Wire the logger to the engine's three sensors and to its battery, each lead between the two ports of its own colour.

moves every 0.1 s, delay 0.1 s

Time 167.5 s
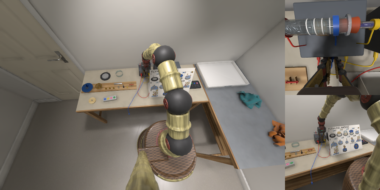C563 R515722425500600500600500509010e532586342

hold
hold
hold
hold
hold
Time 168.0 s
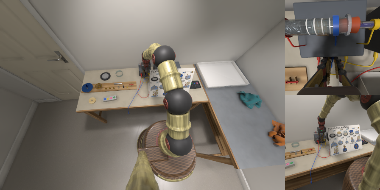C563 R515722425500600500600500509010e532586342

hold
hold
hold
hold
hold
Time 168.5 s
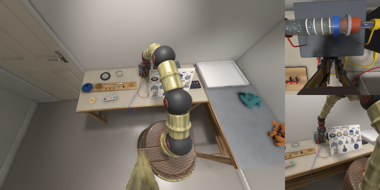C563 R515722425500600500600500509010e532586342

hold
hold
hold
hold
hold
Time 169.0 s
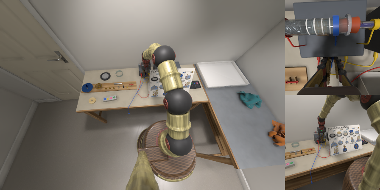C563 R515721425500600500600500509010e532586342

hold
hold
hold
hold
hold
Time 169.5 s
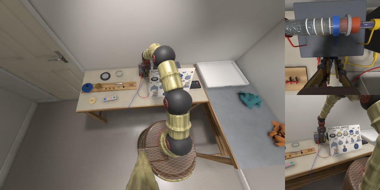C563 R515721425500600500600500509010e532586342

hold
hold
hold
hold
hold
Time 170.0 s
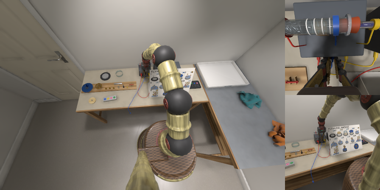C563 R515721425500600500600500509010e532586342

hold
hold
hold
hold
hold
